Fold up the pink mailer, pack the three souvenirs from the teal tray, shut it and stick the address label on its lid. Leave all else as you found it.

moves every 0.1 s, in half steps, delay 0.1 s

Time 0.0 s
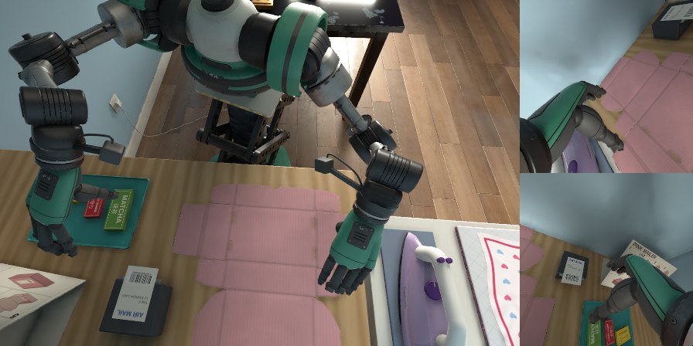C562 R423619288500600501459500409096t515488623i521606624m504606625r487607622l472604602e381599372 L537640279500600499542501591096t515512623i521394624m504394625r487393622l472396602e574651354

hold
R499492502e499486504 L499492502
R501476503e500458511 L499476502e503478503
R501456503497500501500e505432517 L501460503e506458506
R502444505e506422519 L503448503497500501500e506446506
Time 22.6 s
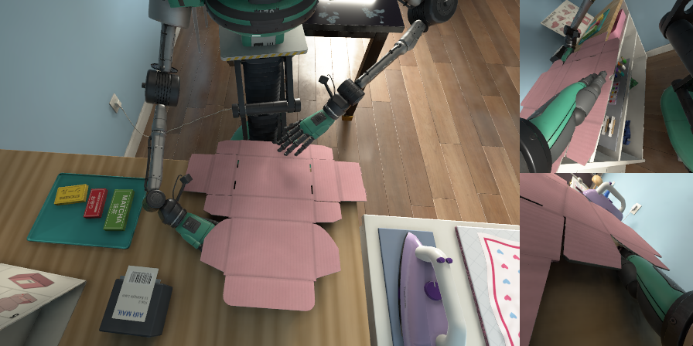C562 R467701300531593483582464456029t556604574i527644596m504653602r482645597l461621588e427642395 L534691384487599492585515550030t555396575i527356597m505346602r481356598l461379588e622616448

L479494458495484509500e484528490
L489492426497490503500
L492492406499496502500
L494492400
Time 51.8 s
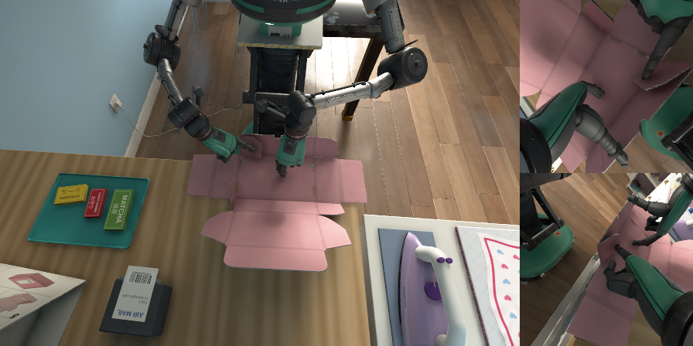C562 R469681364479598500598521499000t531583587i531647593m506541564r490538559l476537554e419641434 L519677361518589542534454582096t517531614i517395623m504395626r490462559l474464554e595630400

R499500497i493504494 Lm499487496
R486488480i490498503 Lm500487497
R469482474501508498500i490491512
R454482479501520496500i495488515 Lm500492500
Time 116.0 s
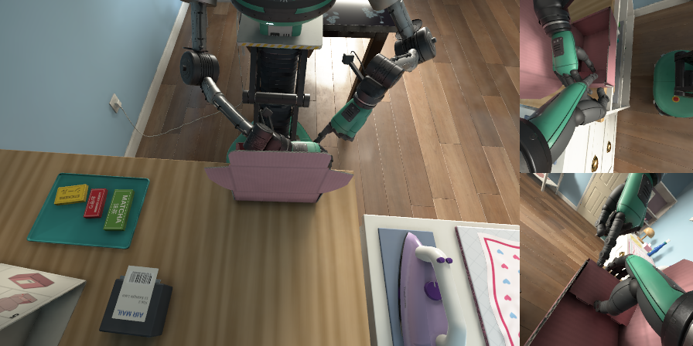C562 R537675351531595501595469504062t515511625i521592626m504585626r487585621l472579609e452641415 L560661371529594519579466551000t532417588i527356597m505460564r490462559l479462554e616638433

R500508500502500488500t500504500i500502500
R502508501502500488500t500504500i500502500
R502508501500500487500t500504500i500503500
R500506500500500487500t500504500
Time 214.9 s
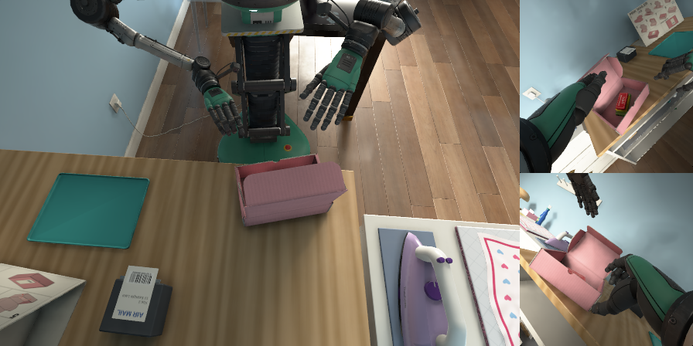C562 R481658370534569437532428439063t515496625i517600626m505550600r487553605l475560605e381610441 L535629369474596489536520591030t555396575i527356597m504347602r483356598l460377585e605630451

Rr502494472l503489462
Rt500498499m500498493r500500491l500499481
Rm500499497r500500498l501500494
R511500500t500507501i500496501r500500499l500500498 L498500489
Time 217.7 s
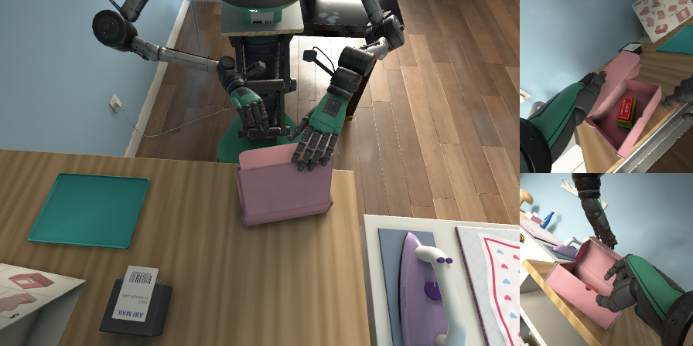C562 R501658370534569437533428439021t515522625i515572625m506544574r490540566l479539560e394620429 L528644351473595487535522591030t555396575i527355595m504346602r483356598l460377585e595636444

L496516524522504504500i500505506
L497506509533504508500i499505506
L496500501540506508500i499506506
L496498499540506508500
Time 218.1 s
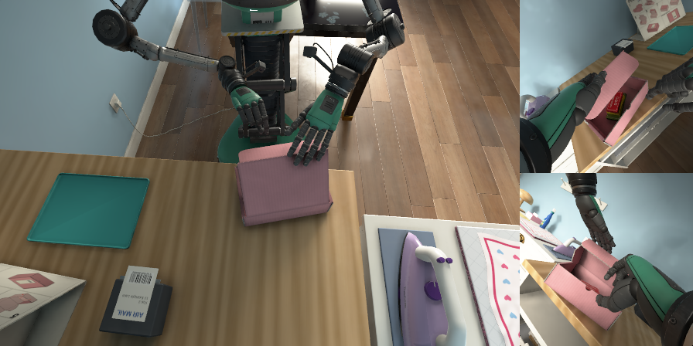C562 R501657371534569437533428439021t515522625i515572625m506544574r490540566l479539560e394620429 L526647358468595503536509593029t555396575i527357598m504347602r483356598l460377585e594636443

L498496499537506509500
L499502496531504507500i499503503
L503520480518502504500
L507538464506502500500i499502503
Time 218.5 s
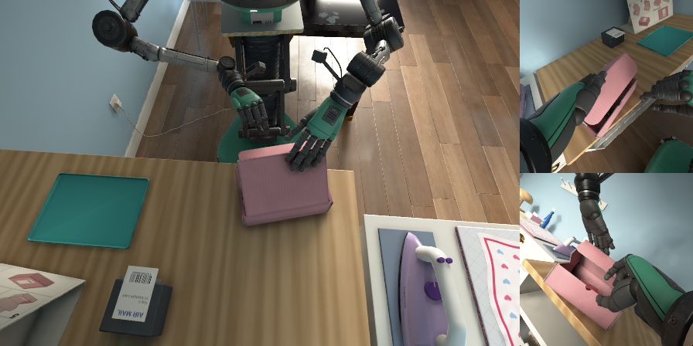C562 R501658370534569437533428439021t515522625i515572625m506544574r490540566l479539560e394620429 L526646358464590525540491591028t555396575i527360600m504347602r483356598l460377585e591634437

L507550456i499501502
L509552452i499500501
L510552455498498499500
L509550457496498499500i499502502
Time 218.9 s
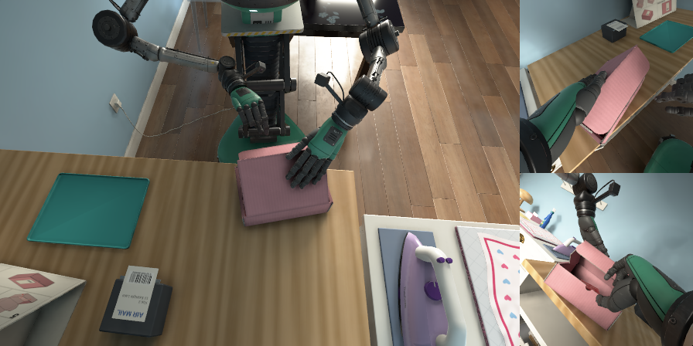C562 R501658370534569437533428439021t515522625i515572625m506544574r490540566l479539560e394620429 L527655349463589528541488591029t555396575i527358599m504347602r483356598l460377585e586633433

L509548457t499499500i500501500
L508546460497500497500
L505544474t500499500
L503540486i499500500
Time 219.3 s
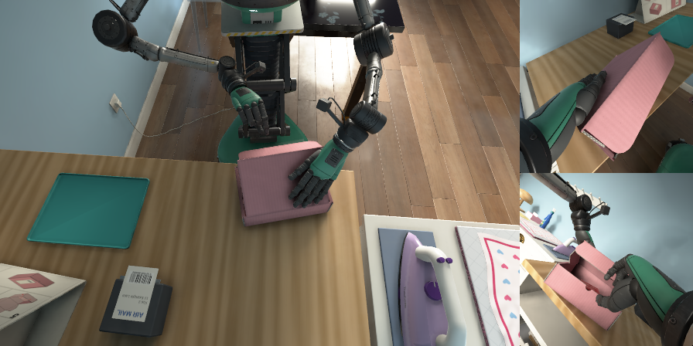C562 R501658370534569437533428439021t515522625i515572625m506544574r490540566l479539560e394620429 L529666339464589526540490591029t555396574i527357598m504347602r483355598l460377585e581632428

L503542497t501500500i499501501
L502540501t498499500
L501530504t499500500i498502503
Lt498499501i498502503m500502502
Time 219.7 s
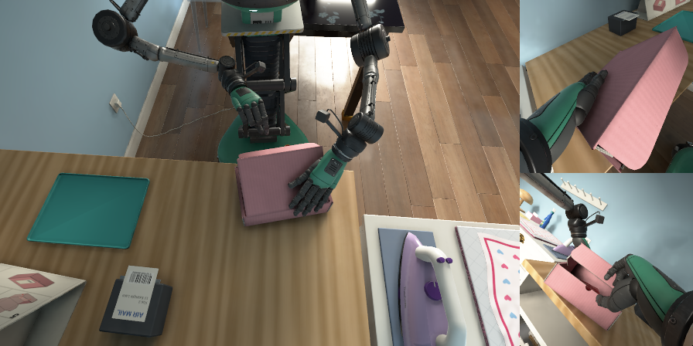C562 R501657371534569437533428439021t515522625i515572625m506544574r490540566l479539560e394620429 L529671337463590523540493591032t557396574i528354593m505345600r483355597l460377584e579633429

Li497503504
Lt499500501i497505506m499503503
Li497505507r499501501l499501502
Li497506507m499503503
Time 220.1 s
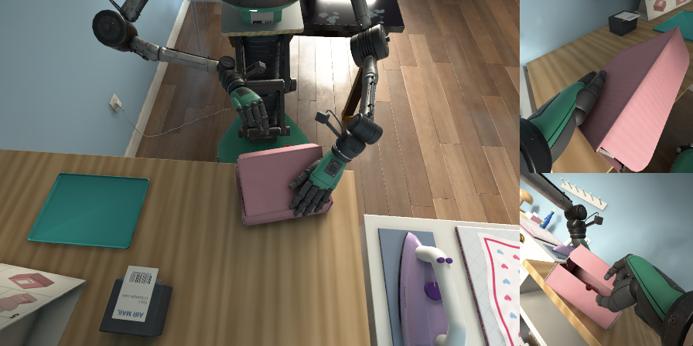C562 R501658370534569437533428439021t515522625i515572625m506544574r490540566l479539560e394620429 L529672337463590522540494592031t555396574i528353592m505346601r483355597l460376584e579634429

R499498497 Li497507508m499503504
Lt499501501i497506507l500502502
Li496508509l500502503
Lt500501501i496508509l500503503
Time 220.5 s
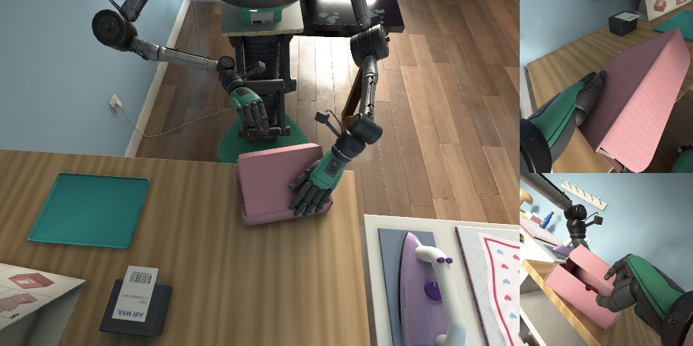C562 R500657370534569437533428439021t515522625i515572625m506544574r490540566l479539560e394620429 L529671337463590522540494592030t554396574i528354594m504347602r482356598l460376584e579634429

Lt499500501i496508509
R499500497 Lt501500501i496509510
R502494482 Lt500500501l500501501
R507486458 Lt501500501i496510511m500502502
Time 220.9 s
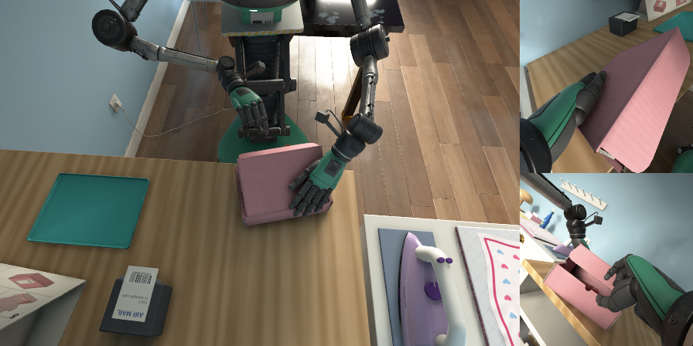C562 R500657370534569437533428439021t515522625i515572625m506544574r490540566l479539560e394620429 L529671337463590522540494592030t555396575i527354594m504347602r482356598l460378586e579634429

R510488448
R509498452 Lt501501500
R507510462
R506522470 Li496510511m500501501
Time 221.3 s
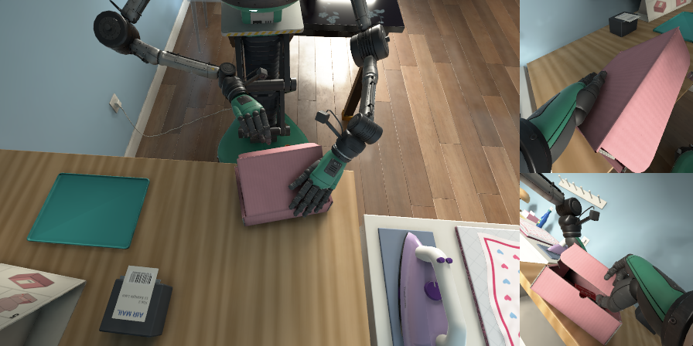C562 R502656360534569437533428439021t515522625i515572625m506544574r490540566l479539560e396620426 L529671337462590522540494592030t555396575i527355595m504347603r482356598l460378586e579634429

R504528472e517506489 Lt499500500l501500500
R505526470 Lt500500501i495512512
R504518476
R502510488
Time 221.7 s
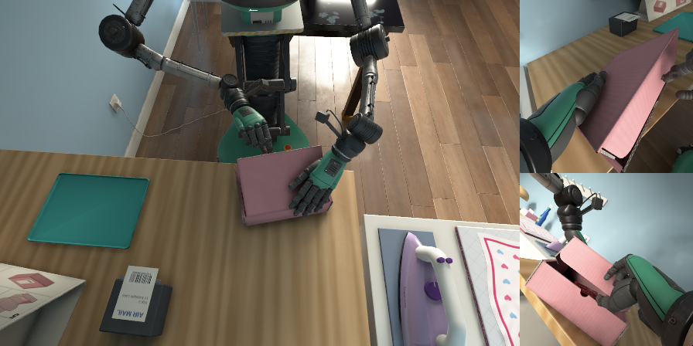C562 R503661354534569436533428439020t515522625i515571625m506544574r490540566l479539560e401622423 L529672337462590522540494592030t556396575i527355595m504347602r482356598l461378585e579634429

hold
Lt501500499i495513513
Lt502500499
R500508500i499501501 L502522507502502494500t501500499i495514513l499500500
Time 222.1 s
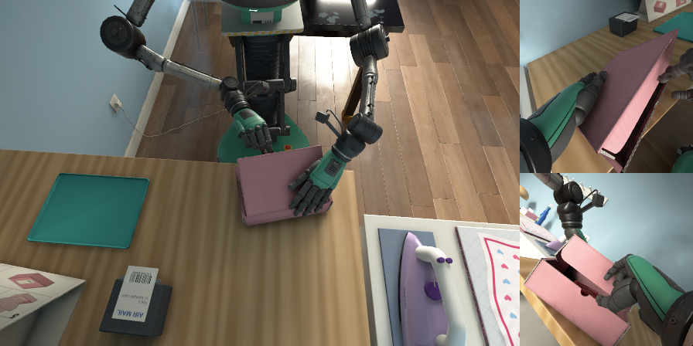C562 R503662353534569436533428439020t515522625i515571625m506544574r490540566l479539560e401622423 L529672337462590522539494592030t556396575i527355595m504347602r482356598l461378585e579634429

R500516500 L502528507494502494500t499500500i495514514
R499522502 L502532507488502491500t499500500i495514514
R499522502 L502532505488502491500t499500500i495515514m500500501
R499520502 L502532505486500491500t499500500
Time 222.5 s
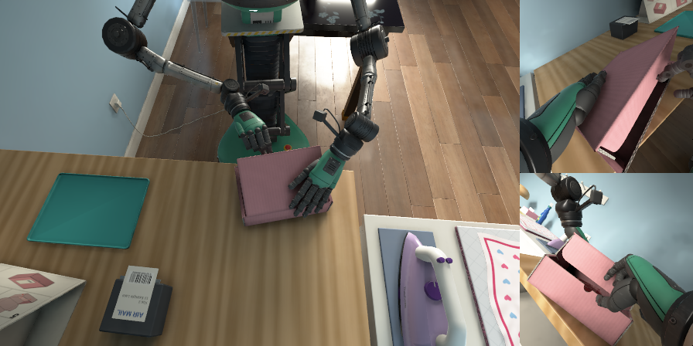C562 R503665354534569436533428439020t515522625i515571626m506543574r490540566l479539560e401623424 L529674336464593512540504592029t555396574i527355595m504348603r482356598l460378585e581636432

R499518502 L503534503486500491500
R499514502i499502500 L503534503486502491500t501500501m500500499
R501510504 L504534501486500491500t502501501m500499498
R500506506 L502534501486500491500t501500501m500499499
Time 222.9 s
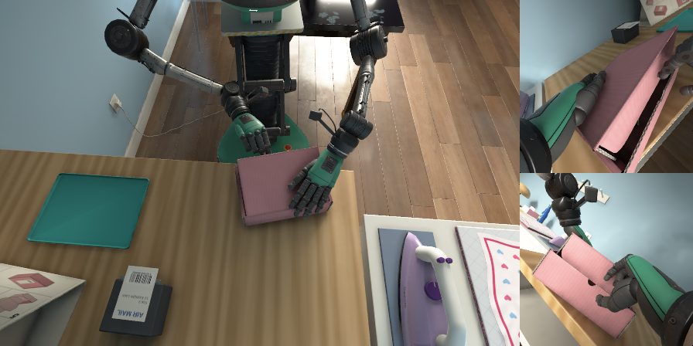C562 R503668355534569436533428439020t515522625i515570626m506543574r490540566l479539560e402625425 L530676335467594497540517590029t555396574i527357597m504347603r482356598l460378585e582639437

R501506504i500503500 L504534499486500491500
R499504502 L504532499492500493500
Ri500504500 L504526501500500494500t499500500
Ri500504500 Lt498499500
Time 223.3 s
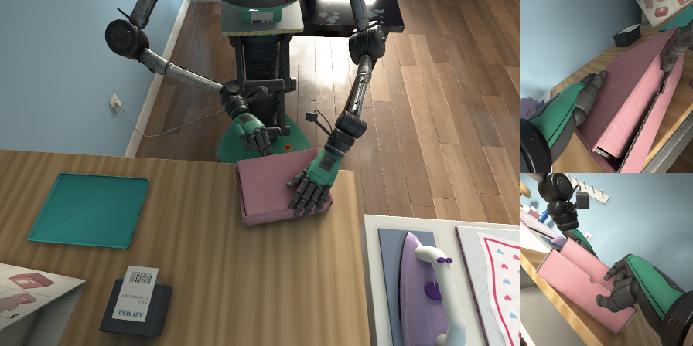C562 R503669356534569436533428439020t515522625i515570625m506543574r490540566l479539560e401625426 L530679333469594485540527588030t557397575i526357597m504346602r482356598l460378585e582642441

Lt499499500
Li496513512
R498496510i499505500 L506522502504500495500t499500500
R496488528e485490507 L504524501500500494500
R495476526e483484505 L504524501498498493500i495512512
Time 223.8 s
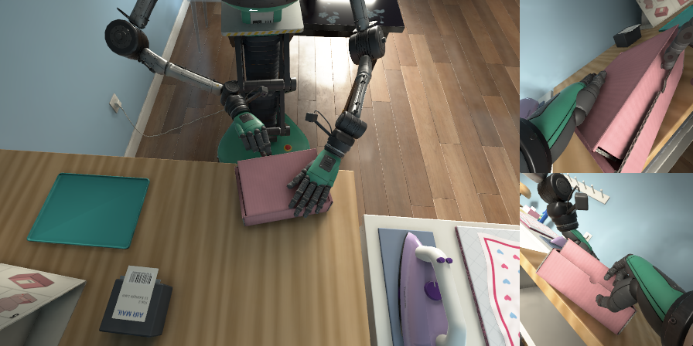C562 R502668358534569436533428439022t515522625i515574625m506543574r490540566l479539560e400625427 L530679333469594484541528587029t555396574i527357597m504346602r482356598l460378585e582642441

R498462506i500498500e486482497 L504524499498498493500
R504474478i500497500 L504524499498498493500t500500501
R510496455 L505526498498498493500i495512511
R510512455i500498500 Lt501500500i495511511
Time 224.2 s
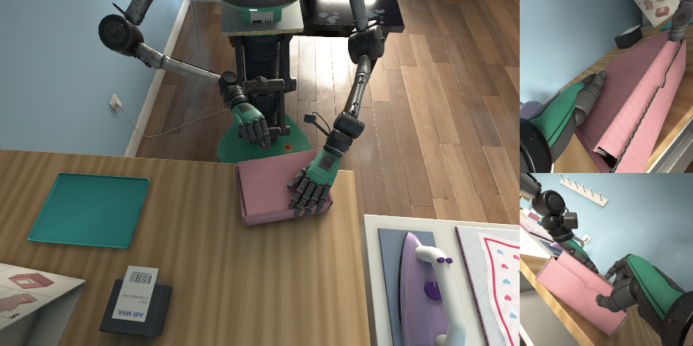C562 R502663358534569436533428439021t515522625i515573625m506543574r490540566l479539560e400622425 L530680333471593477540533585029t555396575i527357597m504346602r482356598l460378585e582643443

R505524474 L504520499504500495500i495511510
R502528488 Lt501500500
R500530494 L504518499t499500500i495511510
R499530496 Li495512511
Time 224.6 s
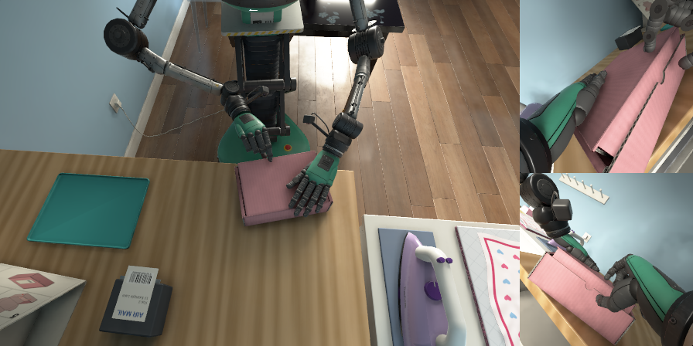C562 R503667353534569437533428439021t515522625i515572625m506543574r490540566l479539560e402624424 L530681332472593475541535584030t556396574i527357597m504346602r482356598l460378585e583643443

R499532497 Lt497499500i495512511
R501524498e507502498 Lt501500500
Re504498495 Lt500499500
Lt502501500
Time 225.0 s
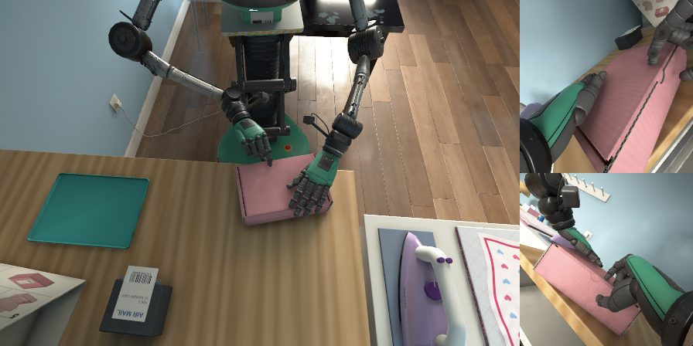C562 R503672353534569436533428439021t515522625i515572625m506543574r490540566l479539560e404626425 L530681332472593475541535584029t555396574i527357597m504346602r482356598l460378585e582643443

hold
Lt500501500i495511511m500503503
Ri501498501 Lt499500500m500501500
R501502496 Lm500502501
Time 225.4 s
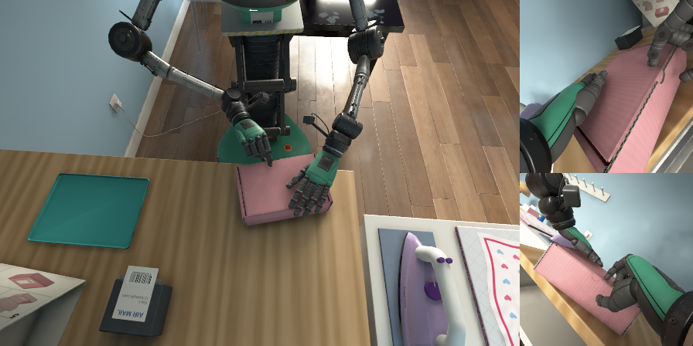C562 R503672353534569436533428439021t515522625i515572625m506543574r490540566l479539560e404626424 L530681332472593475541535584030t556397574i527357597m504347603r482356598l460378585e582643443

R502504494 Lm500499498
hold
Li495511511
hold
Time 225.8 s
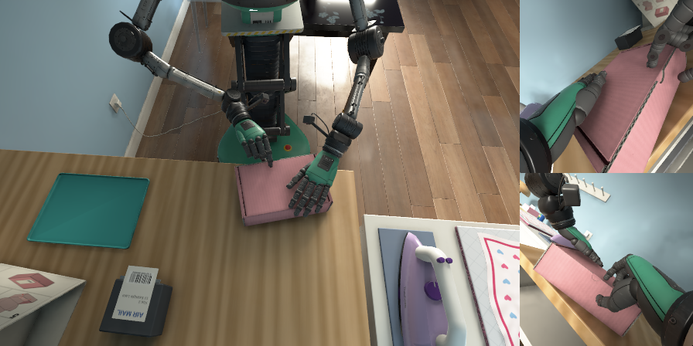C562 R504673353534569436533428439020t515522625i516571626m506543574r490540566l479539560e404626424 L530681332472593475541535584029t555396574i527356597m504347602r482356598l460378585e582643443

Ri499500499
Li495511510
R501506498
R501510498
R499512497
R499510496
